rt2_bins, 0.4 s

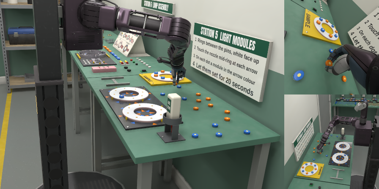R 504 4 837, 1 0 -100, 62 79 1, 17, tips 13 24 104, 20 54 105, 6 54 105, -8 35 47, -18 35 43. Base. Camera -170 -1339 1303, 33 88 -34, 94 -34 4

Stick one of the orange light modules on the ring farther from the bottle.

0 57 132 127 127 128 180 246 128 128 128 128 128 128 128 128 128 128 128 128 128 128 128 128 128 128
